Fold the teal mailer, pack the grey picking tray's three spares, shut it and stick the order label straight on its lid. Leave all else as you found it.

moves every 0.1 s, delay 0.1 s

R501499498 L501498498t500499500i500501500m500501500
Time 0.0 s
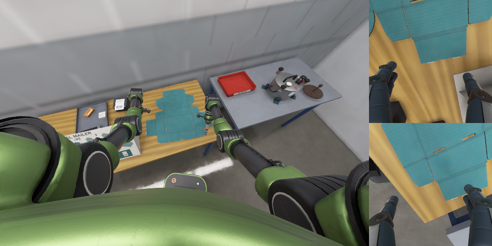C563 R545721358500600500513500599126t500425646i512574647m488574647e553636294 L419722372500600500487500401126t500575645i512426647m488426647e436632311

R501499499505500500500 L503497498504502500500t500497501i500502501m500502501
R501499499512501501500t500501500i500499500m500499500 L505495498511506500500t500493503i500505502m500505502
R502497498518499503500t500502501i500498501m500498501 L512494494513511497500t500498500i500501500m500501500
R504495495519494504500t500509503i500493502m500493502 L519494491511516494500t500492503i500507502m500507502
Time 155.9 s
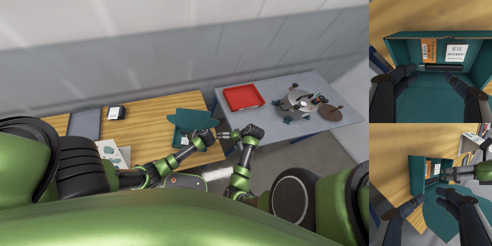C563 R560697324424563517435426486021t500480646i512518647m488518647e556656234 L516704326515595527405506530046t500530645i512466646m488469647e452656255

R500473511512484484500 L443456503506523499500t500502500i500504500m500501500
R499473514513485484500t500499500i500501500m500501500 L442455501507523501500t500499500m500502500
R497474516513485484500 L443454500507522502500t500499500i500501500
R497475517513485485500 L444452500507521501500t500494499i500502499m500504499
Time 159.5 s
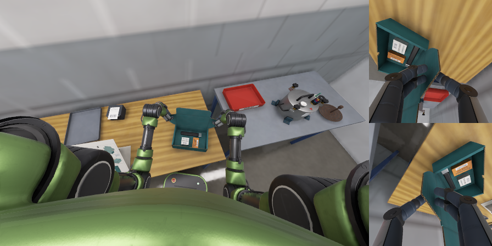C563 R556687349465591522445498417011t500486645i512515646m488514647e558656238 L477688359540591511469502595008t500512643i512488645m488487645e448656253

Rt500504500i500496500m500495500 Lm500506498
Rt500505500i500495500m500500499 Lt500496499
Rt500499500i500495500 Lm500506498
Rt500499500i500495500 Li500501500m500507498
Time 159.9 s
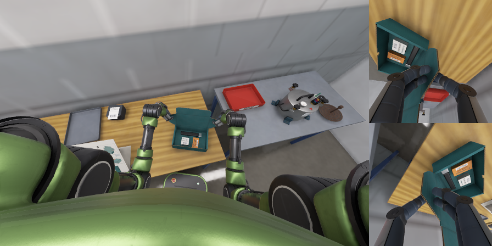C563 R556687349465591522445498417006t500488646i512510647m488513647e558656238 L477688359540591511469502595004t500510643i512492644m488488645e448656252

Ri500495500 Lt500496499
Rt500503499i500499499 Li500501500
Rt500507497i500497498m500496498 Li500502500m500507498
Rt500511496i500495497m500493498 Lt500495498m500508498
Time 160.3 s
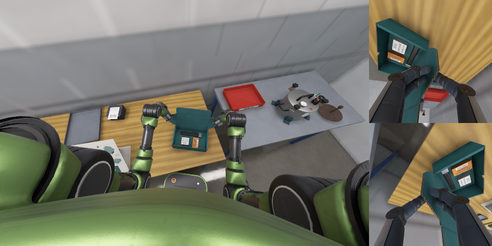C563 R556688349465591522445498417004t500489645i512506646m488513646e558656238 L477688359540591511469502595003t500510643i512493644m488488646e448656252

Ri500494497m500492497
Rm500491497
Li500501500m500508497
Rt500508497
hold
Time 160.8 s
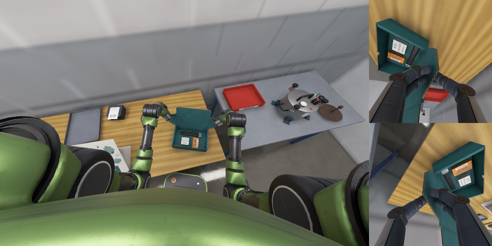C563 R556688349465591522445498417000t500491645i512505645m488512646e558656238 L477688359540591511469502595002t500510643i512494644m488488646e448656252

hold
Lm500508497
hold
hold
hold
Lm500509497
R500498498 L500498499
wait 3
R498499494500508500500 L500499494500492500500
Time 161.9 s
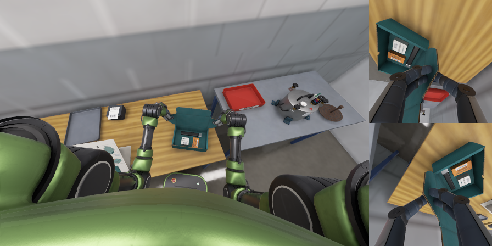C563 R556687348465591522445498417000t500491645i512505645m488512646e557656237 L477687359540591511469502595001t500510643i512495644m488489646e448656252

R497499489499516500500 L500499488500484500500
R495499485499521501500 L501499484499478500500
R494498485498523502500 L502498484498477499500
R492498486497523503500 L504499485497477498500t500494498
